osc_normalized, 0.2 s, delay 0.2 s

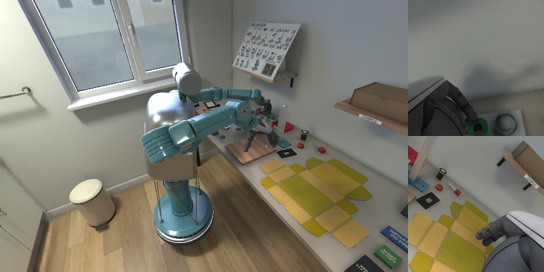R 381 -385 1042, 0 0 -100, 100 0 0, 96, tips 15 -12 123, 21 106 124, 4 106 125. L 791 212 804, 19 -22 -96, -77 -64 -1, 9, tips 18 -30 106, 18 -64 107, 6 -44 74. Base. Camera 49 -941 1541, 15 81 -57, 97 -25 -9

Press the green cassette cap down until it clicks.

[0.000, 0.000, 0.000, 0.000, 0.000, 0.000, -1.00, 0.000, 0.000, 0.000, 0.000, 0.000, 0.000, 0.000, 0.000, 0.000, -0.006, 0.005, -0.055, -0.004, 0.001, -0.004, 0.82, 0.001, -0.007, 0.000, 0.000, 0.000, 0.000, 0.000, 0.000, 0.000, 0.000, 0.000, 0.000]
